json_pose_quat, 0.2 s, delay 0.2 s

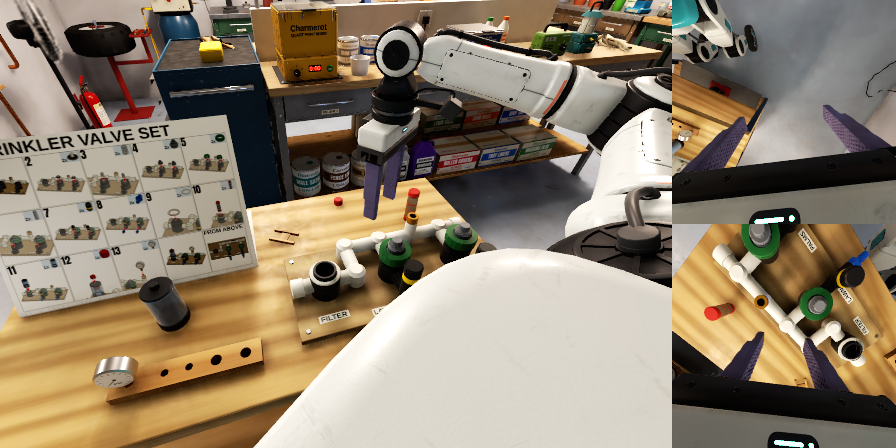R 354 -472 133, 1 1 -100, -10 100 1, 66. L 345 440 339, 0 0 -100, 0 100 0, 128. Base. Head -50 42. Camera 124 -64 489, 48 -57 -67, -77 -64 0
{"right": {"position": [0.354, -0.472, 0.133], "rotation": [0.003, -0.049, 0.999, 0.005], "gripper": 0.066}, "left": {"position": [0.345, 0.440, 0.339], "rotation": [0.000, 0.000, 1.000, -0.001], "gripper": 0.128}, "base": [0.000, 0.000, 0.000], "head": [-0.874, 0.731]}

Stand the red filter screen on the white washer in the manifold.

{"right": {"position": [0.351, -0.567, 0.130], "rotation": [0.004, -0.048, 0.999, 0.000]}, "head": [-0.872, 0.732]}
